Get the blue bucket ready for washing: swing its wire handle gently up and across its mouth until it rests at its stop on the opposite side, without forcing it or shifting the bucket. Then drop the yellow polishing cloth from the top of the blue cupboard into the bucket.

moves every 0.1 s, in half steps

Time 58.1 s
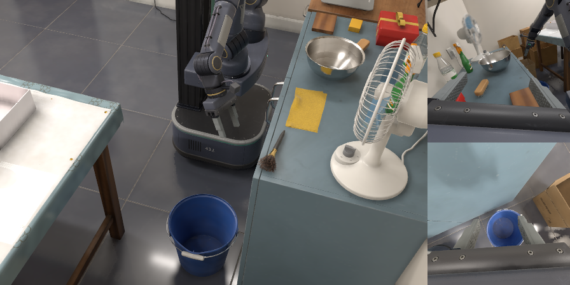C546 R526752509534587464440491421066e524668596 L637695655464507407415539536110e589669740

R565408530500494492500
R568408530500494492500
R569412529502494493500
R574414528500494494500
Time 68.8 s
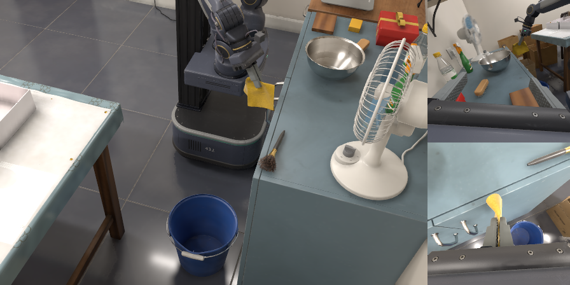C546 R547722527545582464440499420003e492670622 L636695655464507407416539536110e589670740

R418580499501510501500
R425586495500510503500e484508501
R435592491499510501500
R443594487499510501500
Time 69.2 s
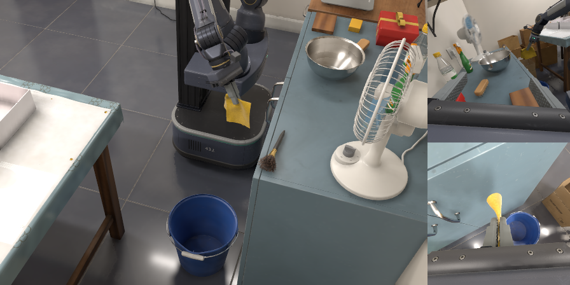C546 R529742526542582461433499425003e489672623 L636695655464507407416539536110e589670740

R448596485500510503500
R454592482501508501500e488512454
R464580484500508500500e481518455
R470572484499508501500e479520459
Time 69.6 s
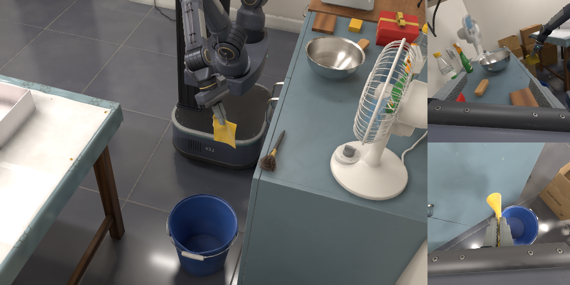C546 R520760523540582459430499429003e486674614 L636695655464507407415539536110e589670740

R474568486500506503500
R477574483499506501500
R476586479499510501500
R473598476500510500500
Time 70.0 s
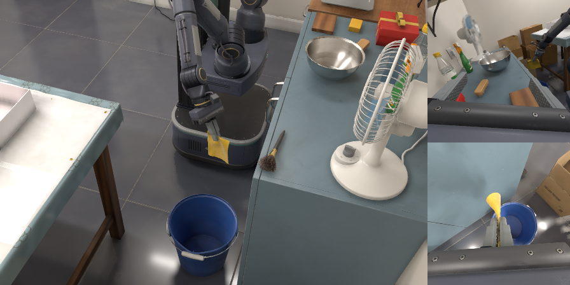C546 R514778519537582456426498433003e480681604 L636695655464507407416539536110e589670740

R473608473501510501500
R477608475500510503500
R481608474500510503500
R481608474499510501500
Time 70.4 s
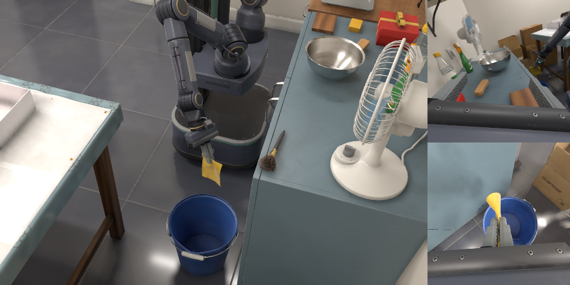C546 R510799514533582454422497438003e473695589 L636695655464507407415539536110e589670740

R483608472499510501500
R486608472499510501500
R489608473500510503500
R489606473500510503500
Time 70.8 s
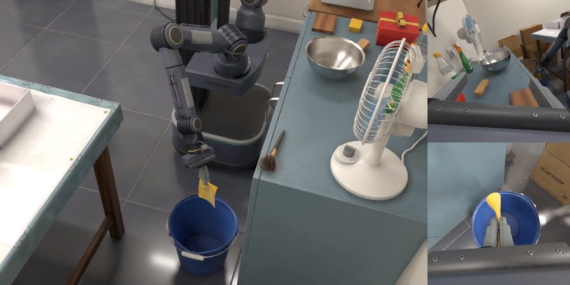C546 R507825506529582452417496444003e469714577 L636695655464507407416539536110e589670740

R491606473500510500500
R493604474500510500500
R494588478499508501500
R495566483499506501500
